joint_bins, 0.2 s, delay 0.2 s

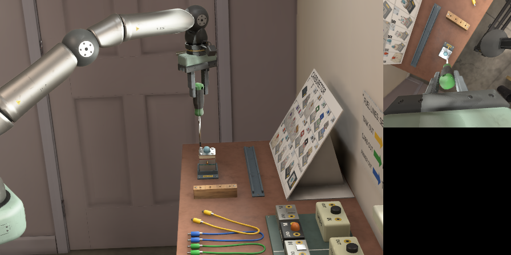R joints 0 55 -8 37 6 89 -93, 730 -26 263, -1 0 -100, -100 2 1, 34. Torso joints 580. Base. Camera -308 -1557 845, 51 78 -35, 82 -56 -5

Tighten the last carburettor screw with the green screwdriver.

128 128 131 132 125 124 109 66 128 128 128 128
